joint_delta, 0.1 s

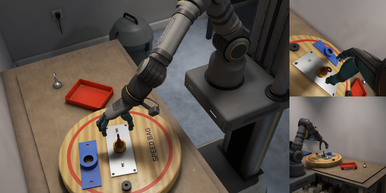R joints 7 21 34 100 -53 42 70, 542 137 1022, 0 0 -100, 97 -24 0, 64, tips 12 1 105, 18 77 106, 4 77 105. Torso joints 568. Base. Camera 706 725 1752, -28 -65 -70, -91 42 -2

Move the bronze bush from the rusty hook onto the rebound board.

R496505496503493496508498t500502500i499499500m500498500 B500500500
